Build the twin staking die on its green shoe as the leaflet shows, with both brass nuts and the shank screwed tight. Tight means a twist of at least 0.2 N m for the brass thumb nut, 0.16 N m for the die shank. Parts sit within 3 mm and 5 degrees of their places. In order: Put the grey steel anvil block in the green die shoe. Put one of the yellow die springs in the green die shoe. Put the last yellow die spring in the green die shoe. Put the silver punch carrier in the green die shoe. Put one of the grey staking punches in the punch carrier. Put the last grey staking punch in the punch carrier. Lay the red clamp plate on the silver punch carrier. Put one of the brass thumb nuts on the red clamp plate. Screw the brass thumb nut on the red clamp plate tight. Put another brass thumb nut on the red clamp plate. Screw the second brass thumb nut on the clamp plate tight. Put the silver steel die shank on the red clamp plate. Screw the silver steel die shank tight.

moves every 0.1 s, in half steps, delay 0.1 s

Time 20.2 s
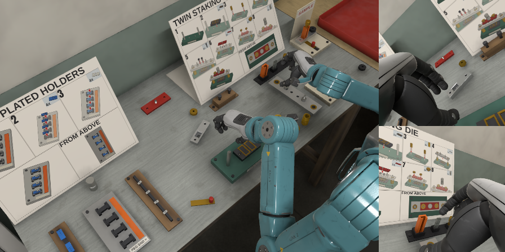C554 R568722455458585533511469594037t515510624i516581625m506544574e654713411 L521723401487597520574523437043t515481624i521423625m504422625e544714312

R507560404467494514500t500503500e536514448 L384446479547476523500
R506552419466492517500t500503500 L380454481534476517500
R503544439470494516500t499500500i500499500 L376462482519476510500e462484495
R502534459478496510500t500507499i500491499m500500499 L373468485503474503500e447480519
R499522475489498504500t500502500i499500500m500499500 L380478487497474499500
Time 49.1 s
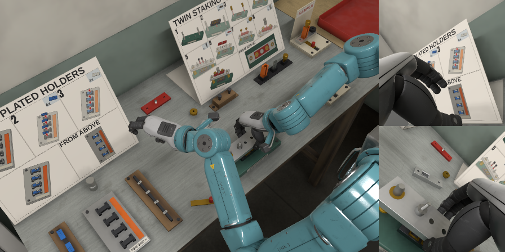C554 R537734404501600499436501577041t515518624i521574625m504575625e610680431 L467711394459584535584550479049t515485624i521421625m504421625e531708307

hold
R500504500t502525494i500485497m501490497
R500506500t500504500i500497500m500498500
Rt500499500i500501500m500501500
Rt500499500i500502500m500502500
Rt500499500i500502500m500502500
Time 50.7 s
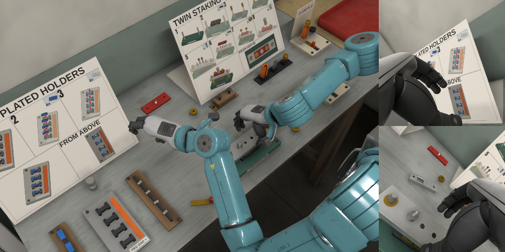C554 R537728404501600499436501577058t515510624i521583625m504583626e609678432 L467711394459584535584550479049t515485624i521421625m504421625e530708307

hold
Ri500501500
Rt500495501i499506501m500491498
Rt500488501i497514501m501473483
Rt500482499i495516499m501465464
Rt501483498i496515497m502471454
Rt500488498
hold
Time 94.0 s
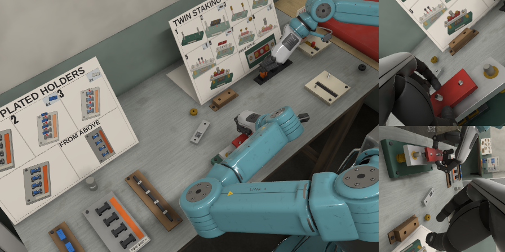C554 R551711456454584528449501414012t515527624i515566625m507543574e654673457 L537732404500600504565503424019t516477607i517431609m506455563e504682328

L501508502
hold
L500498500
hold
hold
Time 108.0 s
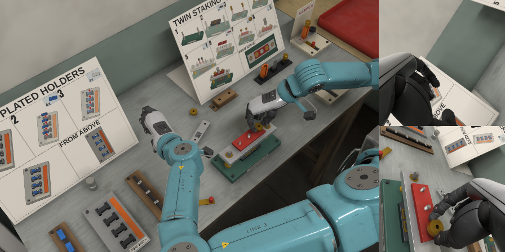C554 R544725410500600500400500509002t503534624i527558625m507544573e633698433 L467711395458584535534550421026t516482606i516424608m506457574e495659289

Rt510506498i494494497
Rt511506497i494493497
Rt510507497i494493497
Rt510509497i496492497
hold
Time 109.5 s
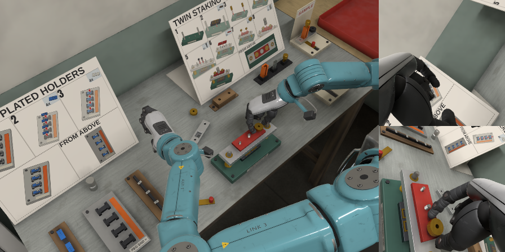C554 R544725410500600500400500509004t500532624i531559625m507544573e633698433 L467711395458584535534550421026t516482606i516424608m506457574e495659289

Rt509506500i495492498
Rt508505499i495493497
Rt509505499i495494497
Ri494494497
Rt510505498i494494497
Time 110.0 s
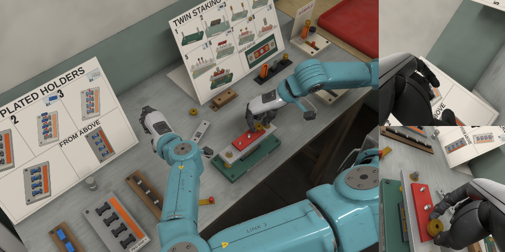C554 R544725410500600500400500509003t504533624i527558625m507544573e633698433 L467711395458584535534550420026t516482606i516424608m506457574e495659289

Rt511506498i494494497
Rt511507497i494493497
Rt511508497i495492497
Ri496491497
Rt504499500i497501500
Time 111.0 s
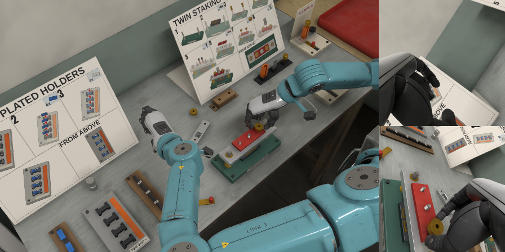C554 R544725410500600500400500509017t513524624i517568625m507544573e633698433 L467711395458584535534550421026t516482606i516424608m506457574e495659289

Rt486507500i513493500
Rt492508500i507492500
Rt501510500i500491499
Rt508511499i495489497
Rt509510499i494489497
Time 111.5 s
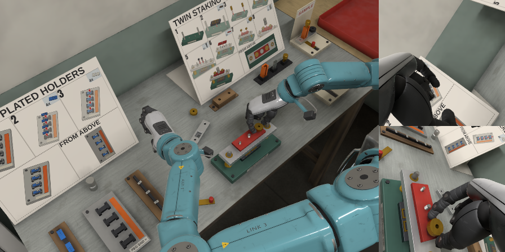C554 R544725410500600500400500509002t501534624i530558625m507544573e633698433 L467711395458584535534550421026t516482606i516424608m506457574e495659289

Rt509505500i495493498
Rt509504499
Rt509504499i494493497
Rt510505498i494493497
Rt510506498i493493497
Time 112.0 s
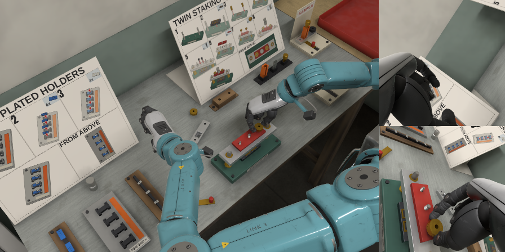C554 R544725410500600500400500509004t505532624i526559626m507544573e633698433 L467711395458584535534550420026t516482606i516424608m506457574e495659289

Rt511507498i494493497
Rt510508497i494492496
Rt509509497i496491497
hold
Rt502497500i498503500
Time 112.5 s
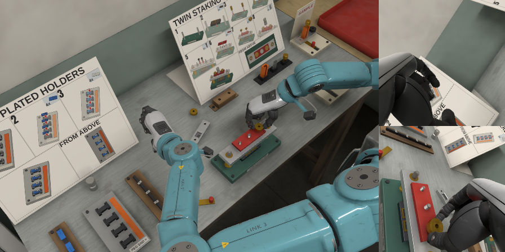C554 R544726410500600500400500509009t514529624i516562625m507544573e634698433 L467711395458584535534550420026t516482606i516424608m506457574e495659289

Rt501494500i499506500
R499500498t499495500i501505500
Rt493497500i506502500
Rt487502500i512498500
Rt485506500i514494500
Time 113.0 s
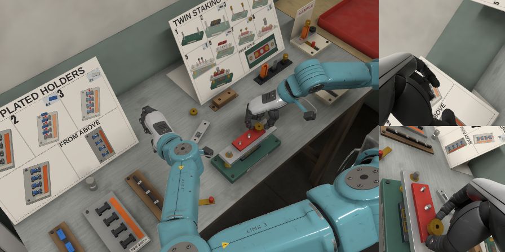C554 R544725410500600500400500509017t512524624i519567626m507544573e633698433 L467711395458584535534550421026t516482606i516424608m506457574e495659289

Rt489508500i510493500
Rt498509500i503492499
Rt505511499i496490498
Rt509511499i494489497
Rt509506499i495493498
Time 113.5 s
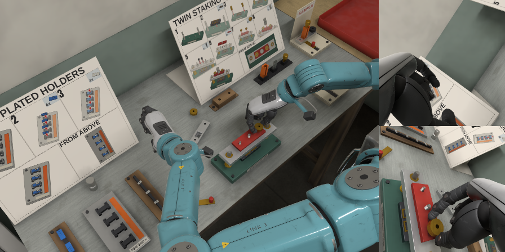C554 R544726410500600500400500509001t502535624i529557625m507544573e633698433 L467711395458584535534550420026t516482606i516424608m506457574e495659289

hold
Rt508504499i495494498
Rt509505498i494494497
Rt510505498i494495497
Rt511506498i494494497
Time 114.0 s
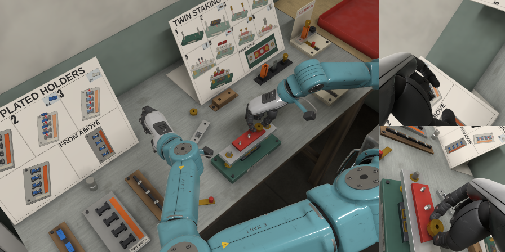C554 R544726410500600500400500508004t505532624i524559625m507544573e633698433 L467711395458584535534550421026t516482606i516424608m506457574e495659289

Rt511507498i495493497
Ri495492497
Rt508510497
Rt503498500i497503500
Rt502495499i499506500
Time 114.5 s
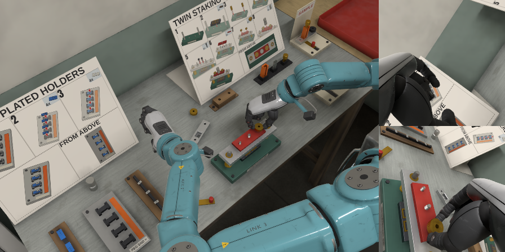C554 R544726410500600500400500509009t514528624i516562625m507544573e633698433 L467711395458584535534550420026t516482606i516424608m506457574e495659289

Rt501495500i500506500
Rt496497500i504504500
Rt490501500i510499500
Rt485505500i514495500
Rt486507500i512493500
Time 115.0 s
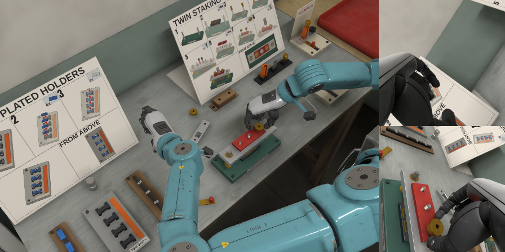C554 R544725410500600500400500509016t509525624i522567625m507544573e633698433 L467711395458584535534550421026t516482606i516424608m506457574e495659289

Rt494508500i506492500
Rt502510500i498490499
Rt508512499i494489498
Rt510507500
Ri495494498
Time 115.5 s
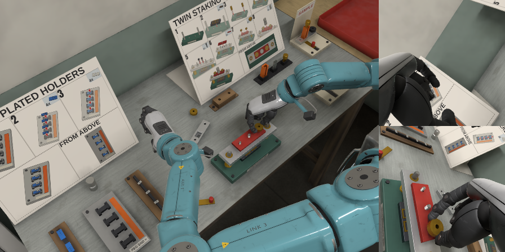C554 R544725410500600500400500509001t502535624i528557625m507544573e633698433 L467711395458584535534550420026t516482606i516424608m506457574e495659289

Rt508505499
Rt509505498i495494497
Rt510505498i494494497
Rt511506498i494494497
Rt511507498i494494497
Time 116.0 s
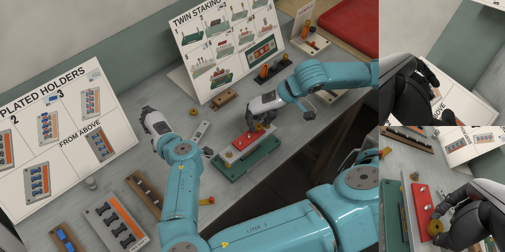C554 R544726410500600500400500508005t506531624i524560626m507544573e633698433 L467711395458584535534550420026t516482606i516424608m506457574e495659289

Rt511508497i495493497
Ri496492497
Rt505499500i496502500
Rt503497500i498504500
Rt502495500i499506500
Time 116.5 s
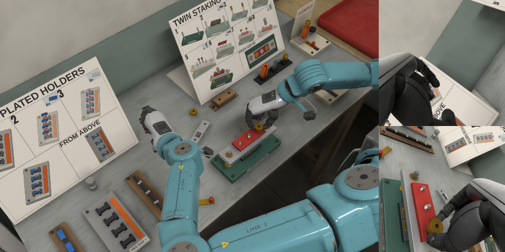C554 R544726410500600500400500509011t514527624i516563625m507544573e633698433 L467711395458584535534550420026t516482606i516424608m506457574e495659289

Rt499497500i502504500
R500500500t492499500i508501500
Rt487504500i513496500
Rt485507500i514493500
Rt491508500i509493500
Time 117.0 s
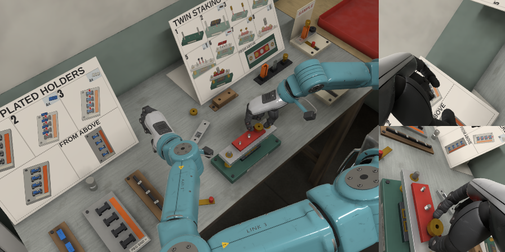C554 R544725410500600500400500509014t506526624i526565626m507544573e633698433 L467711395458584535534550421026t516482606i516424608m506457574e495659289

Rt499509500i501492499
Rt506511499i495489498
Rt508511499i493489497
Rt509506499i495493498
Ri495494497
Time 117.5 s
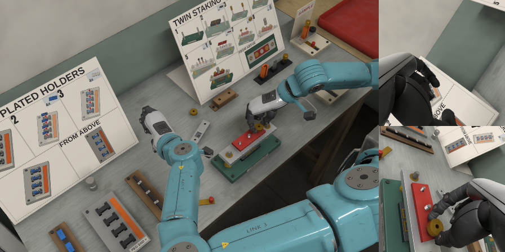C554 R544726410500600500400500509001t502535624i528557625m507544573e633698433 L467711395458584535534550420026t516482606i516424608m506457574e495659289

Rt509505499i495494497
Rt510505498i494494497
Rt511506498i494494497
Rt512507498i494493497
Rt511508497i494492497
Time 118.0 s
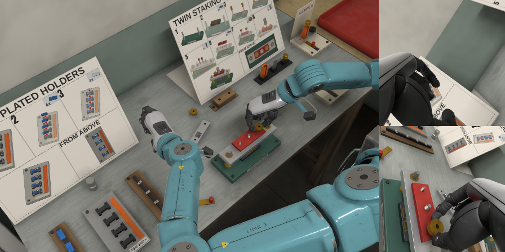C554 R544726410500600500400500509007t507530624i523561625m507544573e633698433 L467711395458584535534550420026t516482606i516424608m506457574e495659289

Rt510509497i495491497
Rt508510497
Rt503498500i498502500
Rt501495500i499505500
Rt500495500i501505500
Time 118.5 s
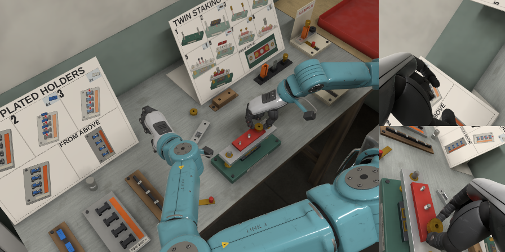C554 R544726410500600500400500509011t514527624i515564625m507544573e634698433 L467711395458584535534550420026t516482606i516424608m506457574e495659289

Rt495497500i505503500
Rt489501500i511499500
Rt485506500i514494500
Rt488508500i511492500
Rt496509499i504492499
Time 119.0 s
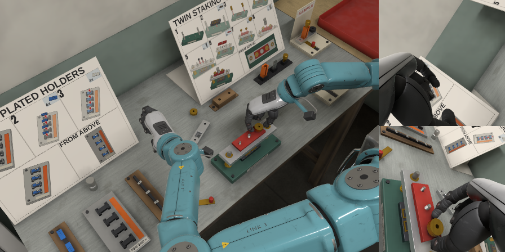C554 R544726410500600500400500509012t502527624i528564626m507544573e633698433 L467711395458584535534550420026t516482606i516424608m506457574e495659289

Rt504510499i497490498
Rt508511499i494489497
Rt509506500i495492498
Ri495494498
Rt509505499
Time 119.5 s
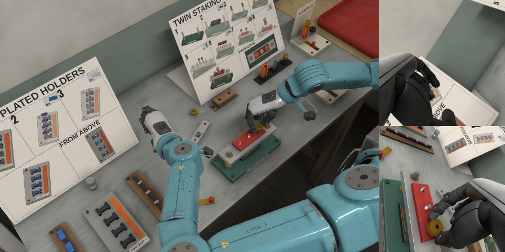C554 R544725410500600500400500509001t503534624i528557625m507544573e633698433 L467711395458584535534550421026t516482606i516424608m506457574e495659289

Rt509505498i494494497
Rt510506498i494494497
Rt510506498i494494497
Rt510507498i494493497
Rt509508497i495492497
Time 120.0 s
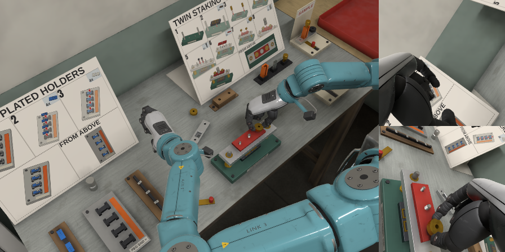C554 R544726410500600500400500509007t509530624i521561625m507544573e633698433 L467711395458584535534550420026t516482606i516424608m506457574e495659289

Rt508509497
Rt503498500i497502500
Rt502496500i499505500
Rt501495500i499506500
Rt497496500i503504500
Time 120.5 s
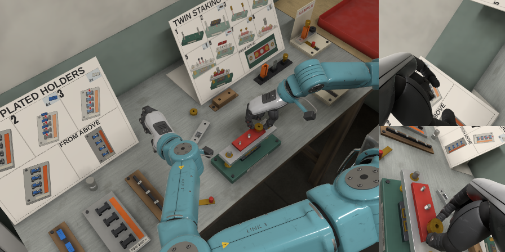C554 R544726410500600500400500509013t515527624i515565625m507544573e633698433 L467711395458584535534550421026t516482606i516424608m506457574e495659289

Rt491499500i509500500
Rt486504500i514496500
Rt486507500i513493500
Rt492508500i507492500
Rt501510500i500491499
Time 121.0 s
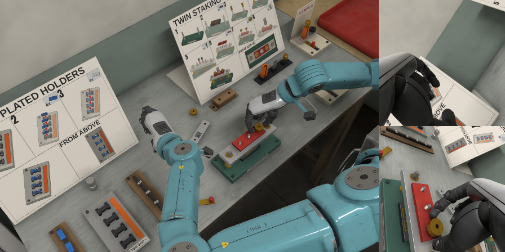C554 R544726410500600500400500509010t500528624i530563625m507544573e633698433 L467711395458584535534550421026t516482606i516424608m506457574e495659289

Rt507511499i494489498
Rt509511499i494490497
Rt508505499i495494498
Rt508504499
Rt509504499i495494497
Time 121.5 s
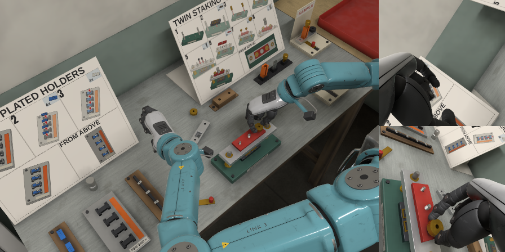C554 R544726410500600500400500509001t503535624i527557625m507544573e633698433 L467711395458584535534550421026t516482606i516424608m506457574e495659289

Rt510505498i495494497
Rt511506498i494494497
Rt511507498i494494497
Rt510508497i494493497
Rt509509497i495492497
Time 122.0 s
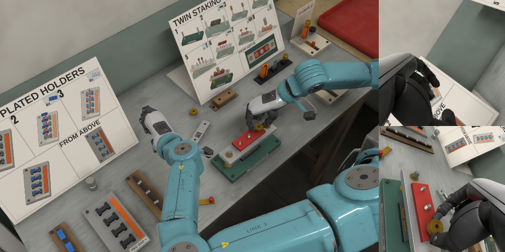C554 R544726410500600500400500509008t510530624i521561625m507544573e633698433 L467711395458584535534550420026t516482606i516424608m506457574e495659289

hold
R500500500t503497500i498503500
Rt501495500i499506500
Rt499495500i501506500
Rt493498500i506503500
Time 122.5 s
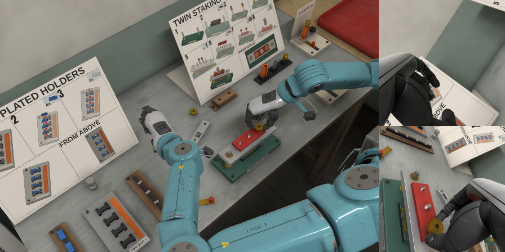C554 R544726410500600500400500509014t515526624i515566625m507544573e634698433 L467711395458584535534550421026t516482606i516424608m506457574e495659289

Rt488502500i512498500
Rt485506500i514494500
Rt490508500i510492500
Rt498509499i503491499
Rt505511499i496490498
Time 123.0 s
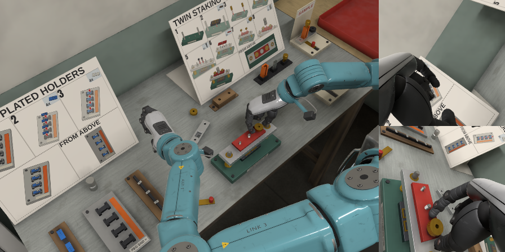C554 R544726410500600500400500509008t499530624i531561625m507544573e634698433 L467711395458584535534550421026t516482606i516424608m506457574e495659289

Rt508511499i493489497
Rt509506500i495493498
hold
Rt509505499i496494498
Rt509505498i494494497
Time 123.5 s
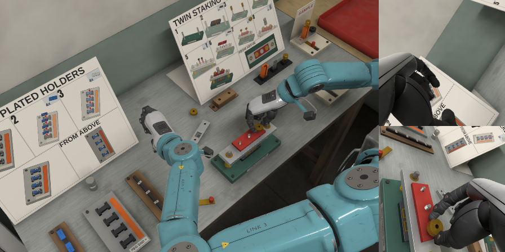C554 R544726410500600500400500509001t503534624i528557625m507544573e633698433 L467711395458584535534550420026t516482606i516424608m506457574e495659289

Rt510505498i493494497
Rt511506498i493494497
Rt511507498i494493497
Rt510509497i495492497
Rt509510497
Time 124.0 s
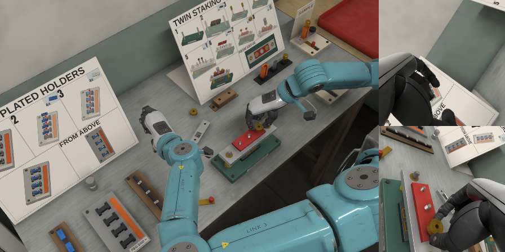C554 R544726410500600500400500509009t510529624i518562625m507544573e633698433 L467711395458584535534550420026t516482606i516424608m506457574e495659289

Rt504498500i498502500
Rt502495500i499505500
Ri500505500
Rt496497500i504503500
Rt490501500i510500500
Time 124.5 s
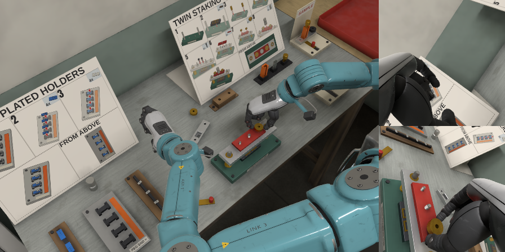C554 R544726410500600500400500509016t515524624i515567625m507544573e634698433 L467711395458584535534550421026t516482606i516424608m506457574e495659289

Rt485505500i514495500
Rt487507500i513493500
Rt494508500i506492500
Rt502510499i498491498
Rt508511499i494489497
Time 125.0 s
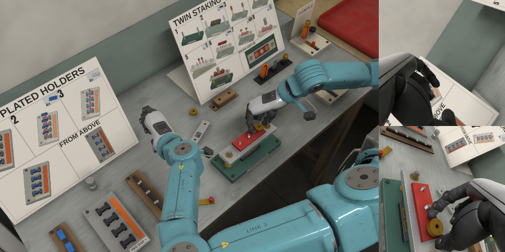C554 R544726410500600500400500509006t499531624i531560625m507544573e633698433 L467711395458584535534550421026t516482606i516424608m506457574e495659289

Rt510507500i494492498
hold
Rt509505499
Rt509505498i495493497
Rt510506498i494493497
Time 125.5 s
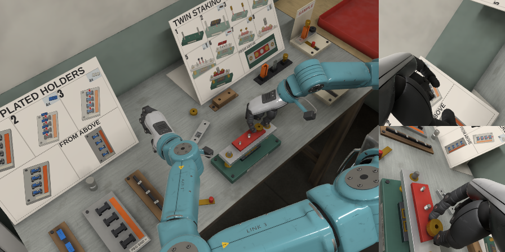C554 R544726410500600500400500509003t504533624i527559626m507544573e633698433 L467711395458584535534550420026t516482606i516424608m506457574e495659289

Rt510506498i493493497
Rt510507498i493493497
Rt510508497i494492496
Ri496491497
Rt504499500i497501500
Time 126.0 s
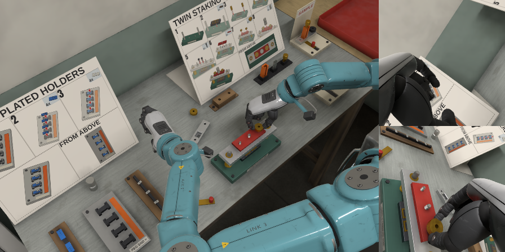C554 R544726410500600500400500509009t513529624i517562625m507544573e634698433 L467711395458584535534550420026t516482606i516424608m506457574e495659289

Rt502496500i499504500
Rt501495500i500505500
Rt498496500i502504500
Rt492499500i508501500
Rt486503500i512497500
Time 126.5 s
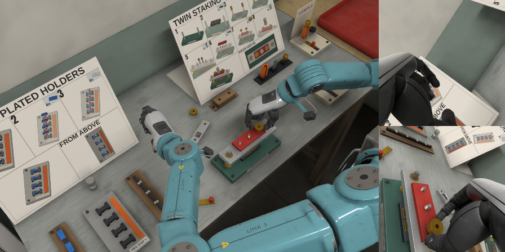C554 R544726410500600500400500509016t514524624i517567626m507544573e634698433 L467711395458584535534550421026t516482606i516424608m506457574e495659289

Rt485507500i513493500
Rt490508500i508493500
Rt499509500i501491499
Rt507511499i496490498
Rt509511499i494489497
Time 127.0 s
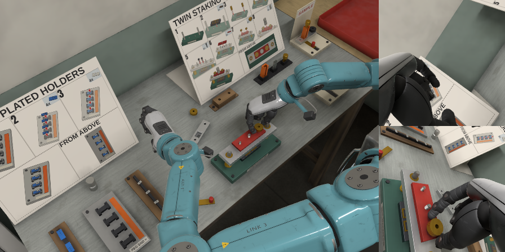C554 R544726410500600500400500509003t500533624i530558625m507544573e633698433 L467711395458584535534550420026t516482606i516424608m506457574e495659289

Rt508505499i495493498
Rt508504499
Rt509504499i495494497
Rt509505499i494494497
Rt510505498i493494497
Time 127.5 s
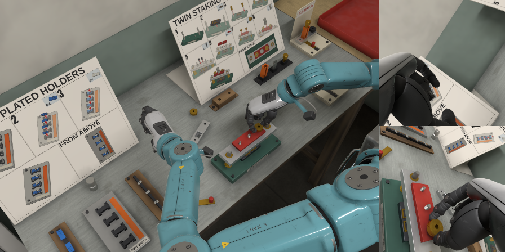C554 R544726410500600500400500509003t504533624i526558625m507544573e633698433 L467711395458584535534550420026t516482606i516424608m506457574e495659289

Rt511506498i494494497
Rt511507497i495493497
Rt510509497i496492497
hold
Rt503498500i497503500
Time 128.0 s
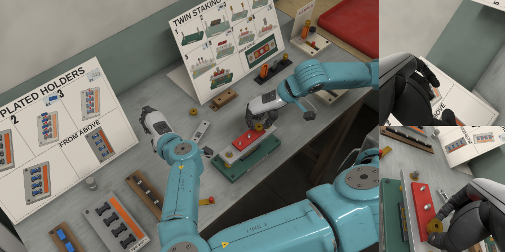C554 R544726410500600500400500509009t514529624i517562625m507544573e634698433 L467711395458584535534550420026t516482606i516424608m506457574e495659289

Rt501495500i498506500
Rt500495500i500506500
Rt494497500i505503500
Rt488501500i511499500
Rt485506500i514494500
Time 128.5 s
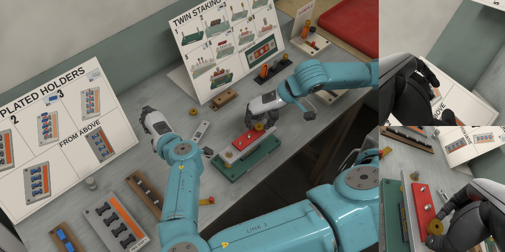C554 R544726410500600500400500509017t512524624i518568625m507544573e634698433 L467711395458584535534550421026t516482606i516424608m506457574e495659289

Rt488508500i511492500
Rt496509499i504492499
Rt504510499i497490498
Rt509511499i494489497
Rt509506500i495492498
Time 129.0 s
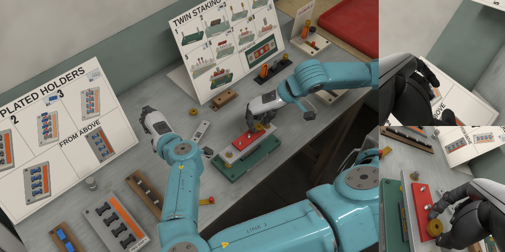C554 R544726410500600500400500509001t501535624i529557625m507544573e633698433 L467711395458584535534550421026t516482606i516424608m506457574e495659289

Rt508505500i496494498
Rt508505499i495494498
Rt510505498i495494497
Rt510505498i494494497
Rt511506498i494494497
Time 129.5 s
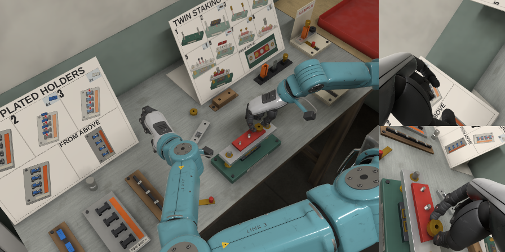C554 R544726410500600500400500509004t505533624i525559625m507544573e633698433 L467711395458584535534550421026t516482606i516424608m506457574e495659289

Rt511507498i494493497
Rt511508497i495492497
hold
Rt505499500i497502500
Rt502496500i498505500
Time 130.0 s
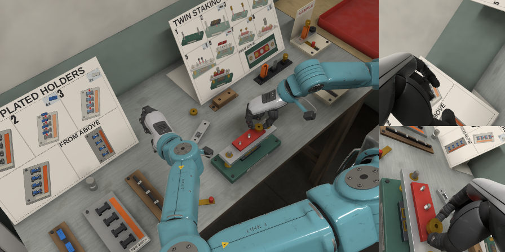C554 R544726410500600500400500509010t514528624i516562625m507544573e634698433 L467711395458584535534550420026t516482606i516424608m506457574e495659289

Rt501495500i499506500
Rt498497500i503504500
R500502500t491500500i509500500
Rt486504500i514496500
Rt486507500i513493500
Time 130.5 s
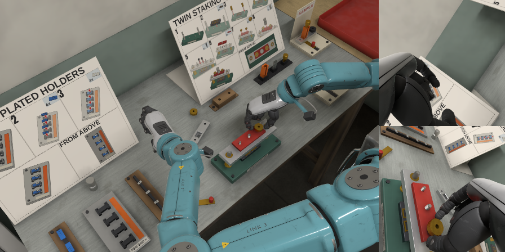C554 R544726410500600500400500509016t510524624i521567625m507544573e634698433 L467711395458584535534550420026t516482606i516424608m506457574e495659289

Rt492508500i507492500
Rt501510500i500491499
Rt507511499i494489498
Rt509511499i494490497
Rt509505500i495493498
